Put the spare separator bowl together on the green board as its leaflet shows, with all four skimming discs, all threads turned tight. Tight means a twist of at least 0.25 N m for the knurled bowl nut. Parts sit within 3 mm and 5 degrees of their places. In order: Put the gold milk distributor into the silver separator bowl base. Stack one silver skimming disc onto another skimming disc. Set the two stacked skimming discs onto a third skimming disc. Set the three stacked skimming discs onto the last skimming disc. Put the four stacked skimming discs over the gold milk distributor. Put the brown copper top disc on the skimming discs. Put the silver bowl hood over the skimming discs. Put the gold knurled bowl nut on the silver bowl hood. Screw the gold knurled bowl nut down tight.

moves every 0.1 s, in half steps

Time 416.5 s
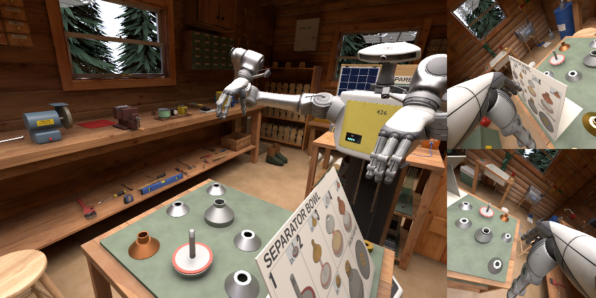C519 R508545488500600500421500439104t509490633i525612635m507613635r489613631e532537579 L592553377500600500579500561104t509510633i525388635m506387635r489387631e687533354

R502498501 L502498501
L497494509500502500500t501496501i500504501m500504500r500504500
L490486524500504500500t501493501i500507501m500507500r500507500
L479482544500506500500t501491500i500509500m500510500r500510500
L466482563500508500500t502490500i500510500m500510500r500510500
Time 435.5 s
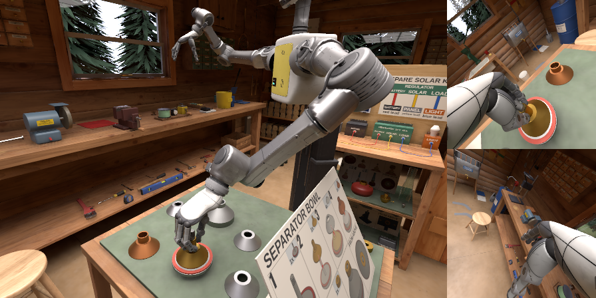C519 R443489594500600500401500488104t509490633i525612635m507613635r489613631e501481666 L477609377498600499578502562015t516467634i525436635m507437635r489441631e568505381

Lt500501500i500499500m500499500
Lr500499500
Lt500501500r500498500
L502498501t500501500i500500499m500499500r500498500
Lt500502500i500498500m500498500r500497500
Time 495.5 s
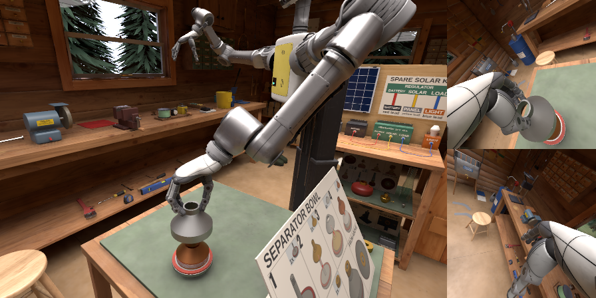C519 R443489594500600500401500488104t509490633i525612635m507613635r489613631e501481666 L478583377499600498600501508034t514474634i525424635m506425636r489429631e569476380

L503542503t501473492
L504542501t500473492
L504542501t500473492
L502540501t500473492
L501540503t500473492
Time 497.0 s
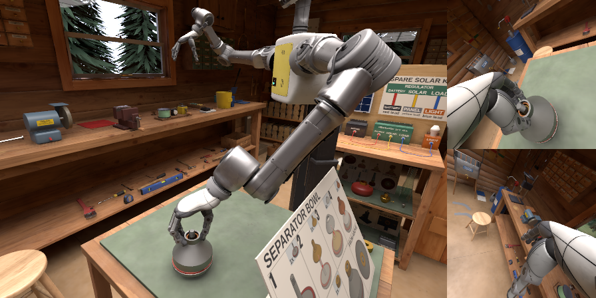C519 R443489594500600500401500488104t509490633i525612635m507613635r489613631e501481666 L478605377499600498600501508034t514475634i525424635m506425636r489429631e568497380

Lt500501500i500499500m500499500
L501498503r500499500
Li500499500m500499500r500498500
Lt500501500r500498500
Lt500502500i500497500m500497500r500496500
Lt499506500i500494500m500493500r500491500
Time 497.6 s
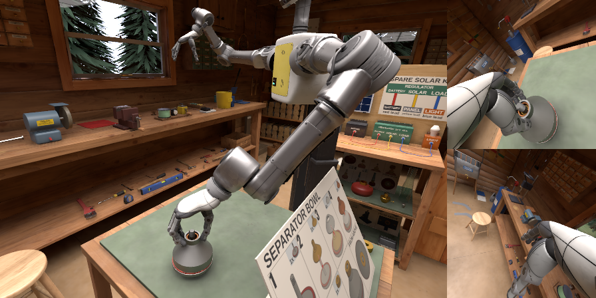C519 R443489594500600500401500488104t509490633i525612635m507613635r489613631e501481666 L478605377499600498600501508040t514478634i525421635m506422636r489427631e568497380

Lt499507500i500492500m500492499r500488500
Lt499505500i500495500
Lt500502500i500499500
hold
hold
Lm500501500
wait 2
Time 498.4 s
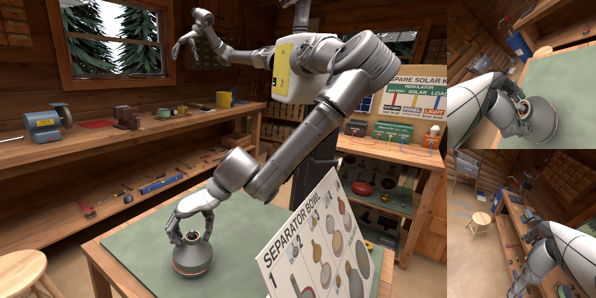C519 R443489594500600500401500488104t509490633i525612635m507613635r489613631e501481666 L477605377499600498600501508053t513484634i525415635m506415635r489415631e568497380

L502486501
L502472501
L504462501
L506454502500502500500t500499500
L515438501501512498500
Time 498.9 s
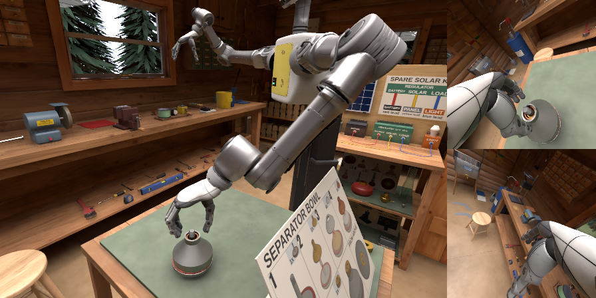C519 R443489594500600500401500488104t509490633i525612635m507613635r489613631e501481666 L478596377499600498600501506052t513484634i525415635m506415635r489415631e569490380

L530424499501524498500
L552418496500532500500
L572418493500536500500
L587422491503536499500
L592430491503536499500
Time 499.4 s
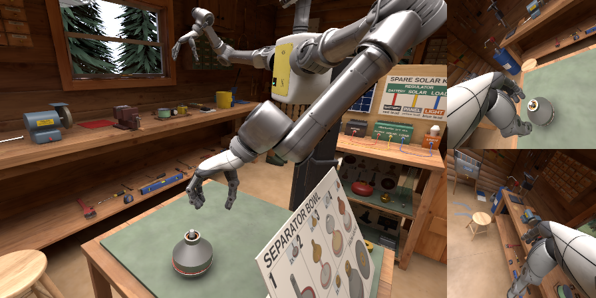C519 R444489594500600500401500488104t509490633i525612635m507613635r489613631e501481666 L494576375499600498597501477052t513483634i525415635m506415635r489415631e584474380

L594436491503538499500
L597440493500538500500
L599442493500538500500
L603446495501536498500
L608452494503536499500
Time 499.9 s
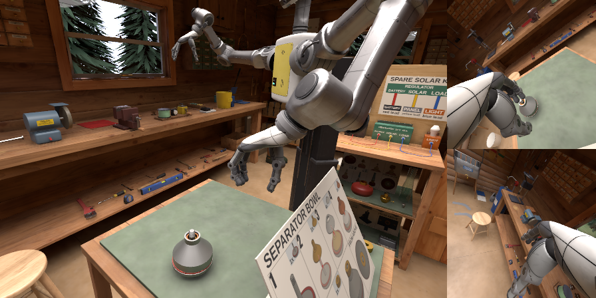C519 R443490594500600500401500488104t509490633i525612635m507613635r489613631e501481666 L519561373498600498584501446052t513483634i525415635m506415635r489415631e590449388

L609458495503538499500
L609464495501538496500
L611468495501538496500
L612474500501538496500
L613480502501538498500
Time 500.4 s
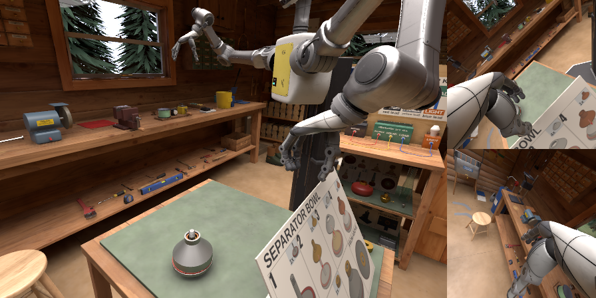C519 R443489594500600500401500488104t509490633i525612635m507613635r489613631e501481666 L548553372498600499561500421052t513483634i525415635m506415635r489415631e591437395

L616488505501538496500
L615498509501536496500
L614510513501536496500
L611522521501534496500
L607536526501530498500
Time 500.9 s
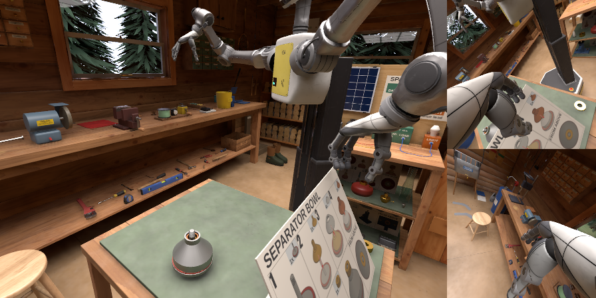C519 R443489594500600500401500488104t509490633i525612635m507613635r489613631e501481666 L577555376499600499533500406052t513483634i525415635m506415635r489415631e592434397

L599548531501526498500
L590560534501522496500
L580572538501518496500
L567582539501514498500
L558588541498510499500
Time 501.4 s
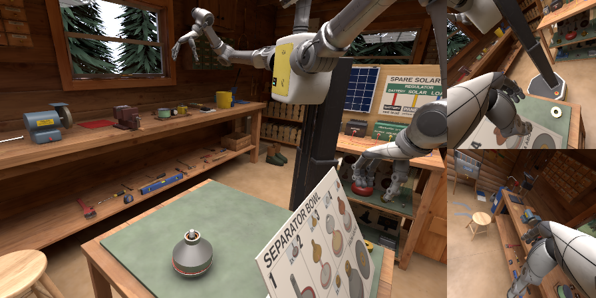C519 R443489594500600500401500488104t509490633i525612635m507613635r489613631e501481666 L598574385499600500517500401052t513483634i525415635m506415635r489415631e594443391

L547594537498506499500
L539596534499504497500
L531600534
L524602529
L518600523500498500500
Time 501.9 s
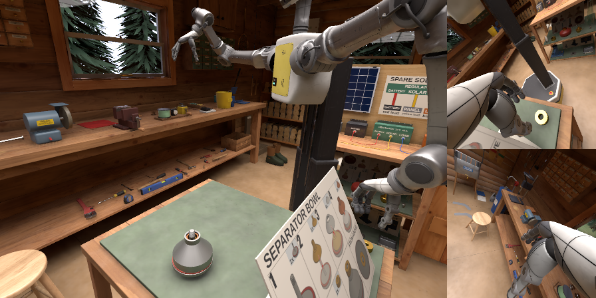C519 R443489594500600500401500488104t509490633i525612635m507613635r489613631e501481666 L606601393500600500515500401052t513483634i525415635m506415635r489415631e596465383

L514590515
L507570511498498499500
L504550506
L501524503
L501506503
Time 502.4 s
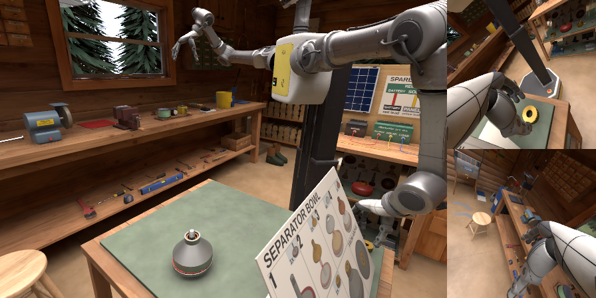C519 R443489594500600500401500488104t509490633i525612635m507613635r489613631e501481666 L607615394500600500516500401052t513483634i525415635m506415635r489415631e597481381

hold
hold
L499510502
L499524502
L499530502499500502500
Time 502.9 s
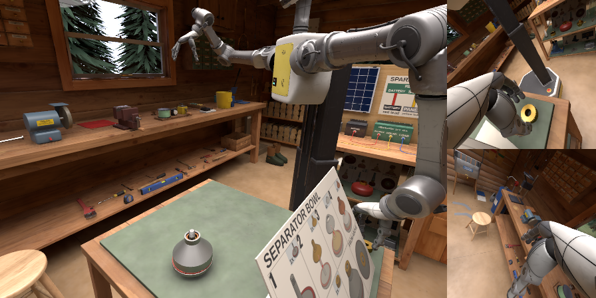C519 R443489594500600500401500488104t509490633i525612635m507613635r489613631e501481666 L607618395501600500516500401052t513483634i525415635m506415635r489415631e597483381

L502528501
L502522501
L501516503t500498500i500502500m500502500r500501500
L501510503t501495500i500505500m500505500r500505500
L501506503t501492500i500508500m500508500r500508500
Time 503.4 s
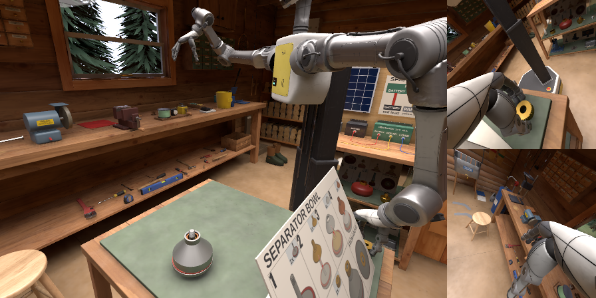C519 R443489594500600500401500488104t509490633i525612635m507613635r489613631e501481666 L607624395500600500516500401045t514480634i525419635m506419635r489418631e598489380

Lt501495500i500505500m500505500
Lt501496500i500505500m500505500r500504500
Lt500500499i500501500m501500500r500505500
Lt500492498i499504499m500501499
Lt501481495i499510497m500504498
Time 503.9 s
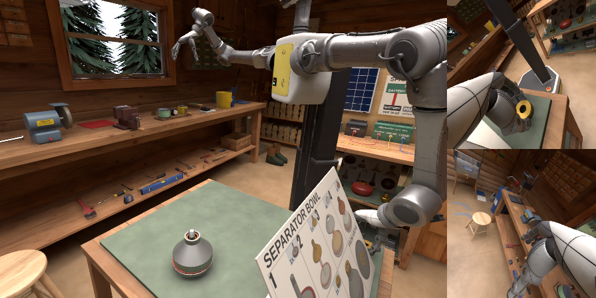C519 R443489594500600500401500488104t509490633i525612635m507613635r489613631e501481666 L607624395500600499516500401036t514475633i525424635m506423635r489427631e598489380

Lt502474493i499514496m500507498
Lt502476493
L502498501t502476493i498516496m500509498r500502500
Lt502475493i498517496
L501494503t501476493
L501488503t501477494i498516496
